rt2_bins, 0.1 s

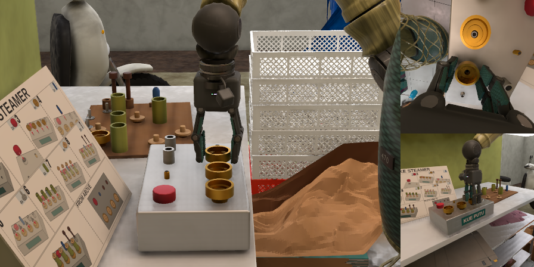R 524 -30 110, 0 0 -100, 96 -28 0, 52. Camera 732 1112 581, -14 -92 -35, -99 16 -2

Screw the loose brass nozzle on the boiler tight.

0 128 129 128 128 128 170 138
